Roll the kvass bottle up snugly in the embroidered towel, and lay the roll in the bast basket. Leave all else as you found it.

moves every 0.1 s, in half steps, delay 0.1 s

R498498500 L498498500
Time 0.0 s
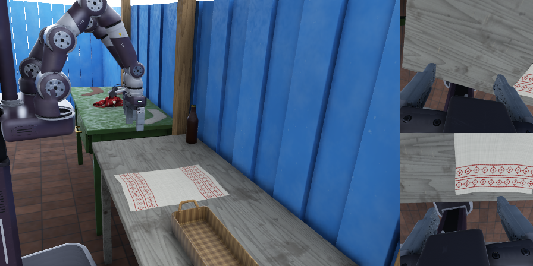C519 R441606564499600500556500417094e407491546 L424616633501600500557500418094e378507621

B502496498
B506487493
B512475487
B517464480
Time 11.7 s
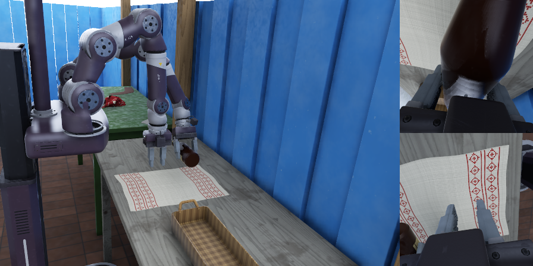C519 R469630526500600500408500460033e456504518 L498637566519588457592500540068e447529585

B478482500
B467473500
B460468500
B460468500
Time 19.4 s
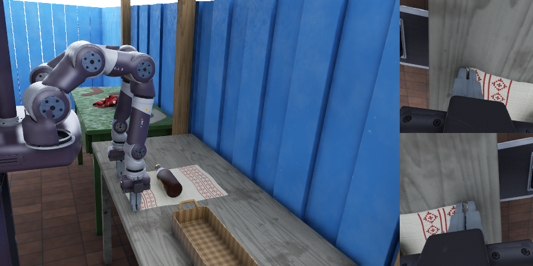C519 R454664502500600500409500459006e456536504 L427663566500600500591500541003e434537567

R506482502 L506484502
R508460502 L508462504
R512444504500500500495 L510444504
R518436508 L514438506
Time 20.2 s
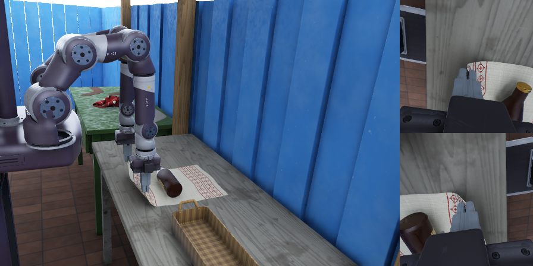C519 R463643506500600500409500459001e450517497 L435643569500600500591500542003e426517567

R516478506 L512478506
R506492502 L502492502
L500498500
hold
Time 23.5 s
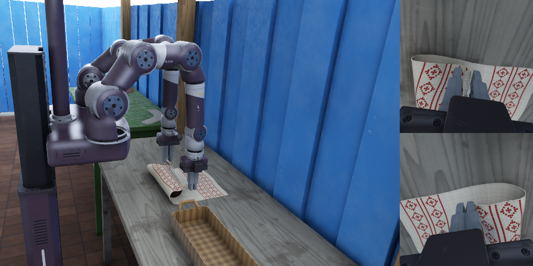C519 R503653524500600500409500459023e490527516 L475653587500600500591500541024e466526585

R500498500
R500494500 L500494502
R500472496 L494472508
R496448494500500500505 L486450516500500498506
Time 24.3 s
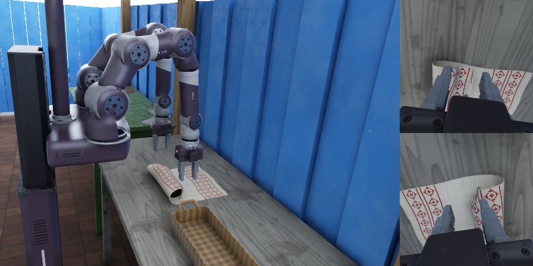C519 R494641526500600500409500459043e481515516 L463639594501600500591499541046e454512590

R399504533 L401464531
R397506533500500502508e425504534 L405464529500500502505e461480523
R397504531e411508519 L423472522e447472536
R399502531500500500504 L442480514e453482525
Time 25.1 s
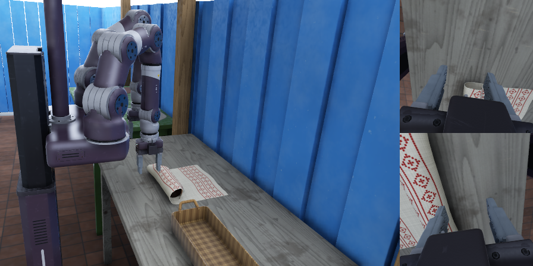C519 R460642537501600500409500459063e457515531 L440630602500600500591500541060e438503600

R498498502e483506458 L500498496
Re485506456
Re487508458
hold
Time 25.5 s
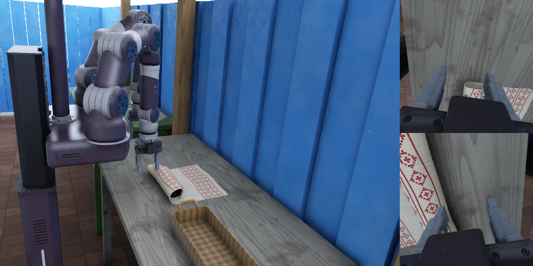C519 R460642537500600500409500459063e456515530 L440630602500600500591500541060e438503600

hold
R498522496e496524492 Le502500500
R496544496e494546490 Le504500500
R498550496
R504544498
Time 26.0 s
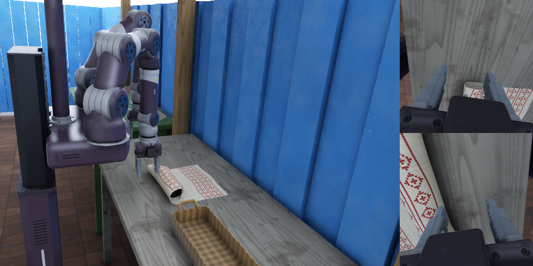C519 R459649537500600500409500459063e456523530 L440630602500600500591500541060e438503600

R514526504
R522504511
R532484513
R540476515e536478515 Le502500500
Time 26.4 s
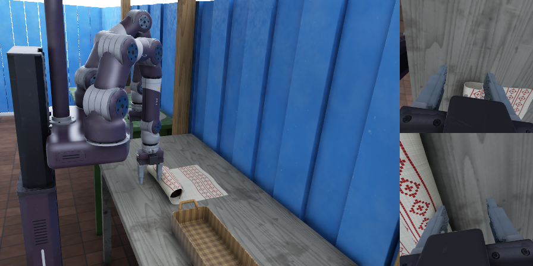C519 R463653539500600500409500459063e460525531 L440630602500600500591500541060e438503600

R551478521e547478527 Le500500500
R561482528
R565488528
R567494526 L498498498
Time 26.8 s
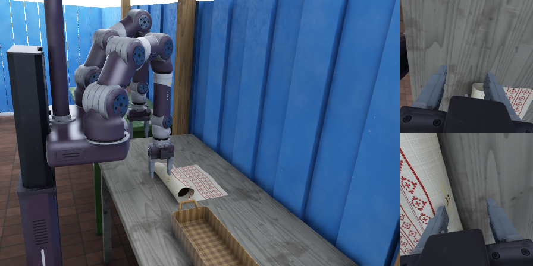C519 R475648544500600500409500459063e469522533 L440630602500600500591500541060e438503600

R569500526
R569508528
R567514530
R563520526
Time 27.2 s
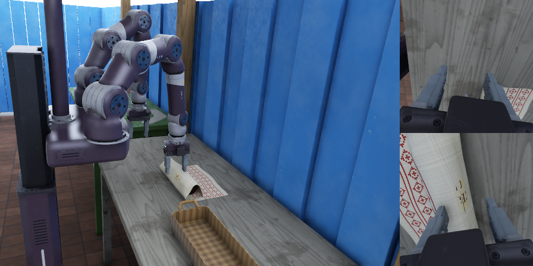C519 R490648551501600500409501459063e477525533 L439630602500600500591500541060e438503601

R557518524
R553508524
R557492526
R563484528
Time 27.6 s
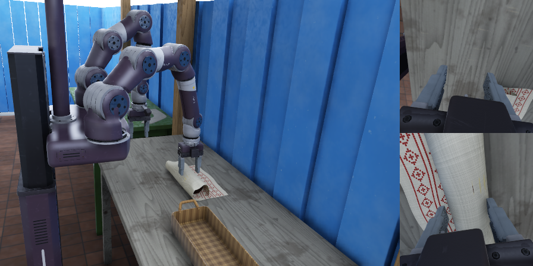C519 R503651557500600500409500459063e483531533 L440630602500600500591500541060e438503600

R567484528
R569488530
R567496530
R563502528
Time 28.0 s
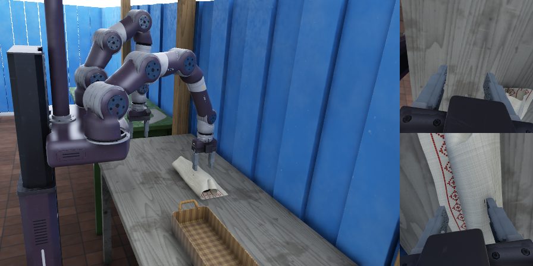C519 R518647563499600500409499459063e488536532 L440630602500600500591500541060e438503600

R553506522
R542508517
R532508513
R524508509
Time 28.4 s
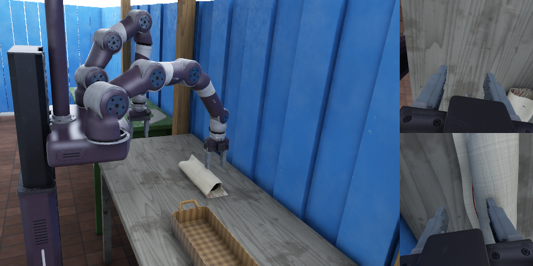C519 R529648568499600500409499459062e492545533 L440630602500600500591500541060e438503600

R514504504
R504498502
R500484500
R498472498
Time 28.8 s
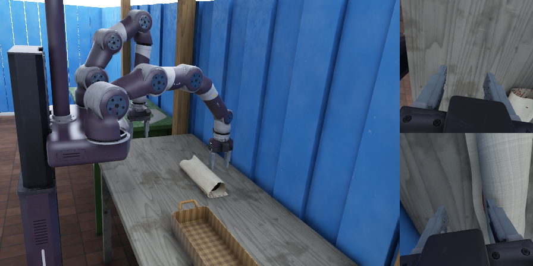C519 R532649570500600500409500459063e493546533 L440630602500600500591500541060e438503600

R478468487
R451472477500500500497
R427482466
R411492459
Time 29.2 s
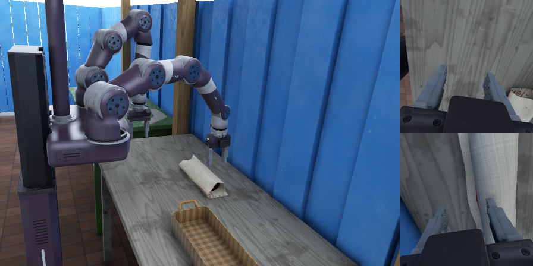C519 R525643567501600500409501459060e488534532 L440630602500600500591500541060e438503600

R407498457
R411500457500500502496
R429500464
R449500475
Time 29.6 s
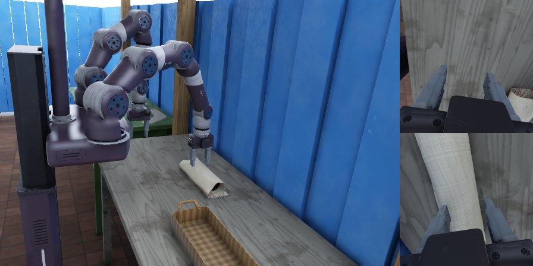C519 R506643558501600501409501459056e481525530 L440630602500600500591500541060e438503600

R470498485
hold
hold
hold
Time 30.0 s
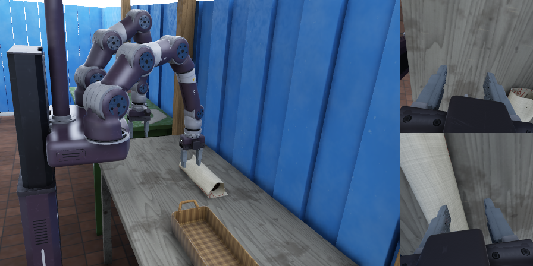C519 R501642556500600501409500459056e480523530 L440630602500600500591500541060e438503600

R486516492
R474534487
R472544487
R480546491
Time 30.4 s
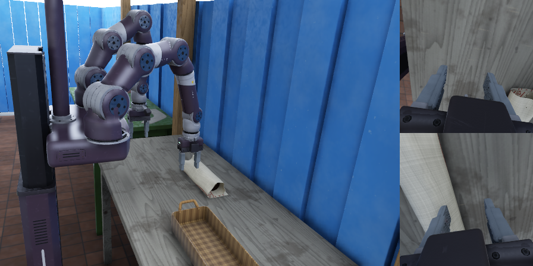C519 R498647555500600500409500459056e479527532 L440630602500600500591500541060e438503600

R496536496500498500500
R512518504
R524496511
R532482511
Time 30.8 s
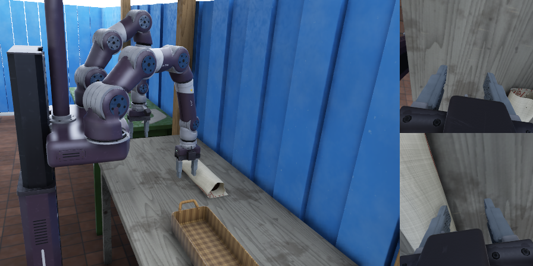C519 R498654555500600500409500458056e481532533 L440630602500600500591500541060e438503600

R542476515
R551474523
R559480526
R565488528
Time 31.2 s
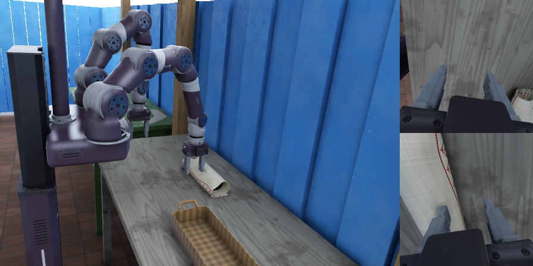C519 R508649559500600500409500458055e485532532 L439630602500600500591500541060e438503600

R569496530500500498500
R569502528
R561508526502500498500
R553510522502500496500
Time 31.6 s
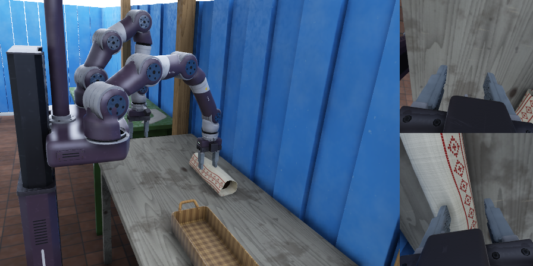C519 R523647566501600500409501458056e490540532 L440630602500600500591500541060e438503600

R542512515502500496500
R532512513502500496500
R526510511502500496500
R522506509502502496522
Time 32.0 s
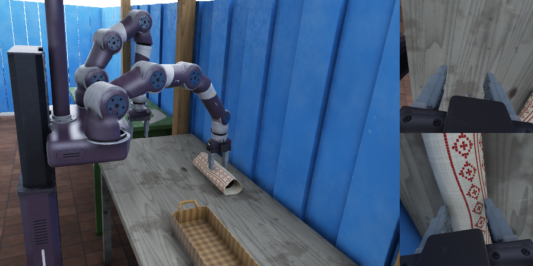C519 R532650570503600502409504458056e492547533 L440630602500600500591500541060e438503600

hold
R504498500500500498518
hold
R498500498
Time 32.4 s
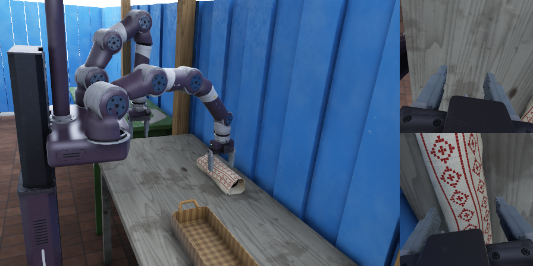C519 R535651571505600502409505458091e493548533 L440630602500600500591500541060e438503600

R498512498
R500522498
R498526498
R500526500
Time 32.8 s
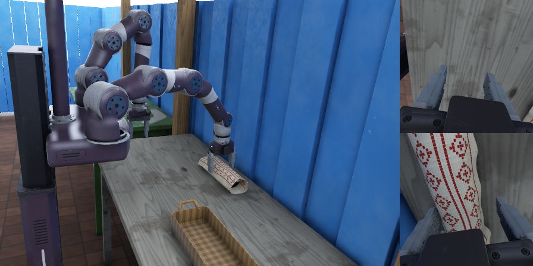C519 R535654571505600502409505458091e493552533 L440630602500600500591500541060e438503600

R500524498
R500520498
R500510498
hold
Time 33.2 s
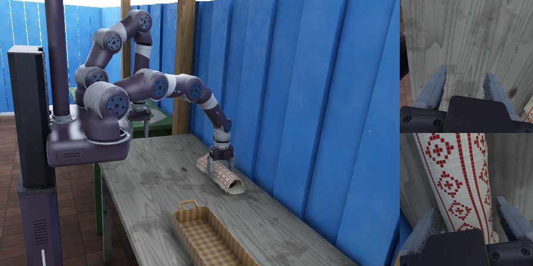C519 R535659571505600502409505458091e493556534 L440630602500600500591500541060e438503600

hold
R498498498502500500460
R498498498502500500460
R500498498500500500490
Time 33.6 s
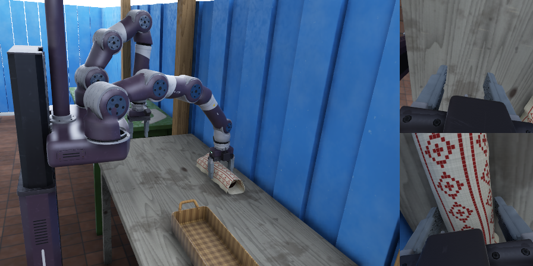C519 R535659571505600503409505458068e493556533 L440630602500600500591500541060e438503600

R500498498500500500490
R500498498500500500490
R500498498500500500490
hold
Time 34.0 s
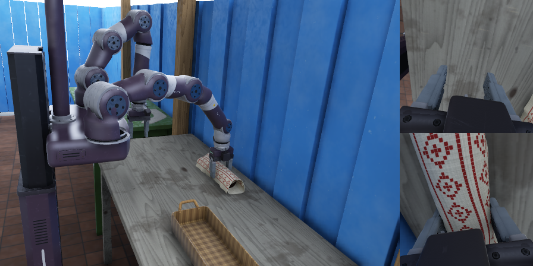C519 R535659571504600502409505458068e494557533 L440630602500600500591500541060e438503600

hold
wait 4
R500474492
R498450486
R499424480
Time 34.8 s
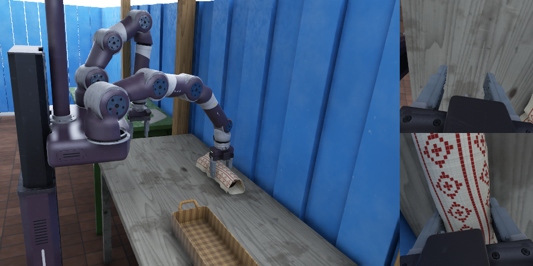C519 R535655570504600502409505458068e494552533 L440630602500600500591500541060e438503600

R495406470
R493408454
R494424438
R492440418
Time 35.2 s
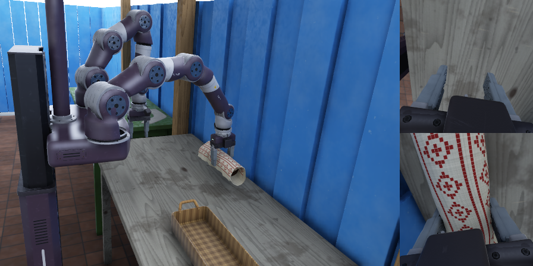C519 R534638561505600503409505458068e492533527 L439630602500600500591500541060e438503601

R493452402498500502500
R489464392
R489472390
R491478388498500502500
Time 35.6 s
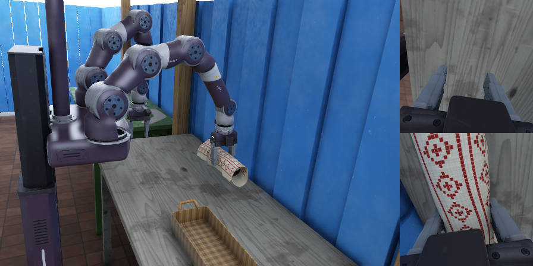C519 R532631539504600503409505458068e492519514 L440630602500600500591500541060e438503601

R493480388
R493482388496500502500
R495484388
R497488388
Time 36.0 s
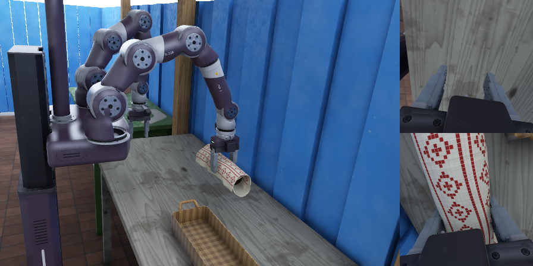C519 R531628515502600502409503458068e493513500 L440630602500600500591500541060e438503601

R499490386
R501492386498500502500
R503494386
R501498388
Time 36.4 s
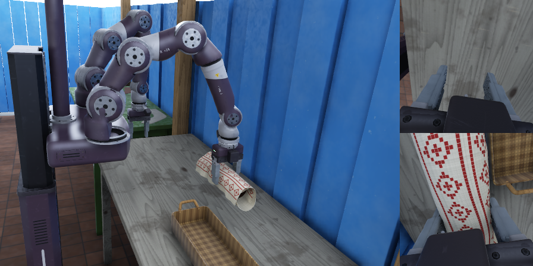C519 R531628491501600502409502458068e494510486 L440630602500600500591500541060e438503601

R501498388496500500500
R501496386
R503496386
R503496386
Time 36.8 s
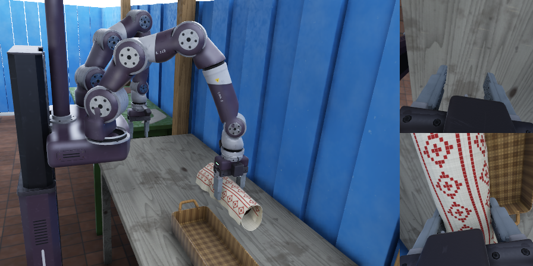C519 R532628467501600501409501458068e494511471 L440630602500600500591500541060e438503601

R501496390498500502500
R497502398
R493510412496500500500
R486518444
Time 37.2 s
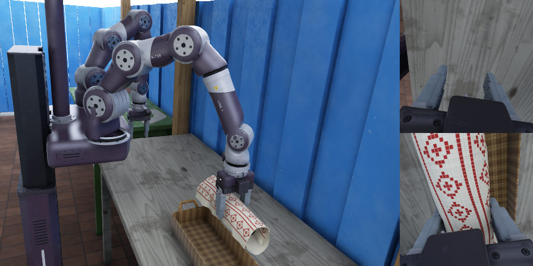C519 R531630446500600501409500458068e494514459 L440630602500600500591500541060e438503601

R481522471
R484514492
hold
hold
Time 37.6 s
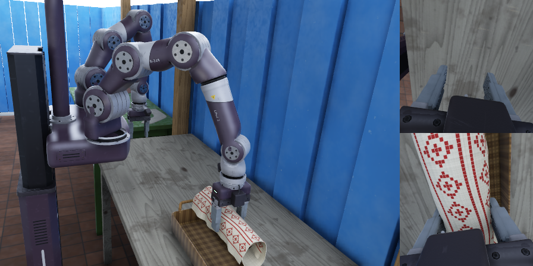C519 R529634442500600500409500458068e495517456 L440630602500600500591500541060e438503601

hold
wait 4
R496490502
hold
R498492502
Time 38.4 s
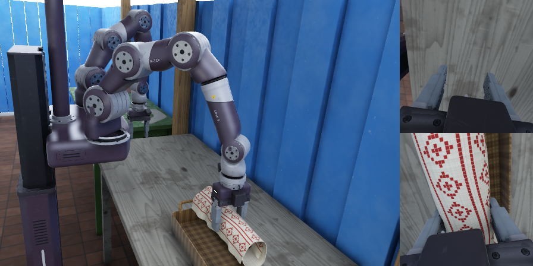C519 R529634442500600500409500458068e495517456 L440630602500600500591500541060e438503600

hold
R496504500
R494526500
R488542498
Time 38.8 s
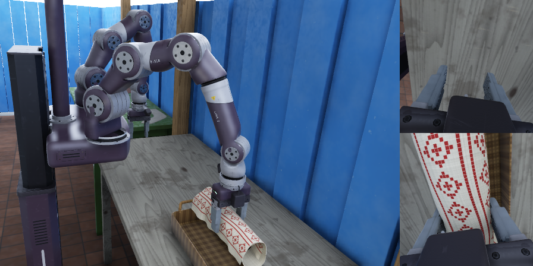C519 R528637442500600500409500458068e496519455 L440630602500600500591500541060e438503600

R480544491
R476540489
R474538489
R480536493
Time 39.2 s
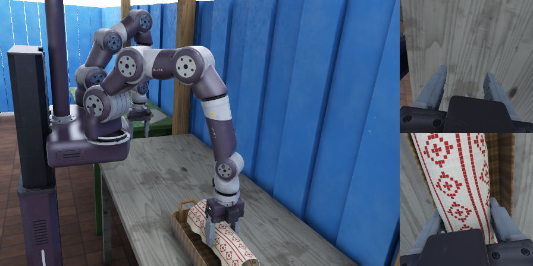C519 R524648440500600500409500458068e498527452 L440630602500600500591500541060e438503601

R490532498
R496526500
R498522502
R498512502
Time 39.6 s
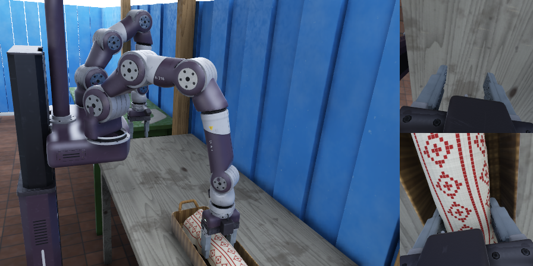C519 R523656440500600500409500458068e500533450 L440630602500600500591500541060e438503601

hold
hold
hold
R498494500500500500510
R498498500
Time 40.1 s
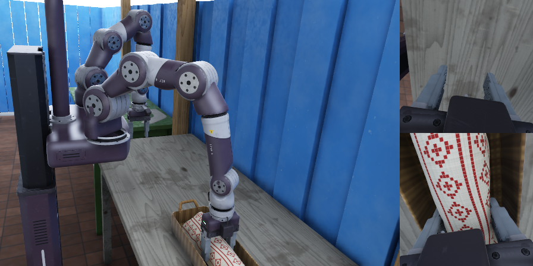C519 R523657440500600500409500458068e501534450 L440630602500600500591500541060e438503601

hold
R496486502
R498464502
R498446502
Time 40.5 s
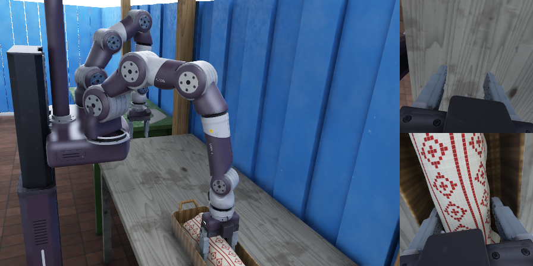C519 R523655440500600500409500458078e500531451 L440630602500600500591500541060e438503601

R496440500
R494438502
R492438504500500500506
R484434512
